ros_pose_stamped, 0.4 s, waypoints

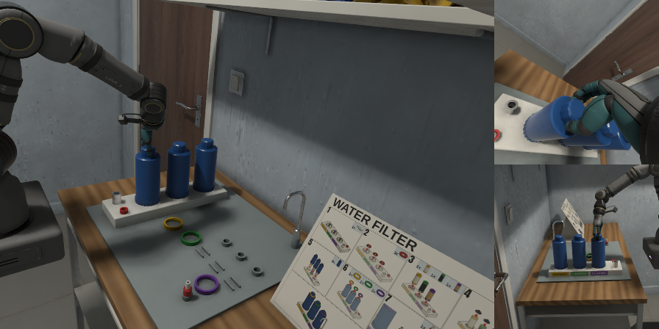R 450 93 218, 0 0 -100, 38 93 0, 32, tips 5 17 104, 22 60 105, 6 64 105. Base. Camera 66 -805 608, 61 69 -39, 78 -62 12
pose: {position: {x: 0.4495, y: 0.0928, z: 0.2181}, orientation: {x: -0.192, y: -0.981, z: -0.002, w: 0.002}}
gripper: {position: 0.0325}
thumb: {thumb_x: 0.0053, thumb_y: 0.0165, thumb_z: 0.1037}
index: {index_x: 0.0222, index_y: 0.0596, index_z: 0.1050}
middle: {middle_x: 0.0057, middle_y: 0.0635, middle_z: 0.1053}
base: {forward: 0.0000, left: 0.0000, turn_left: 0.000}

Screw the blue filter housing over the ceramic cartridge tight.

pose: {position: {x: 0.4515, y: 0.0918, z: 0.2188}, orientation: {x: -0.208, y: -0.978, z: 0.001, w: -0.001}}
gripper: {position: 0.0201}
thumb: {thumb_x: 0.0054, thumb_y: 0.0154, thumb_z: 0.1037}
index: {index_x: 0.0224, index_y: 0.0607, index_z: 0.1050}
middle: {middle_x: 0.0044, middle_y: 0.0646, middle_z: 0.1054}
base: {forward: -0.0001, left: 0.0000, turn_left: 0.000}
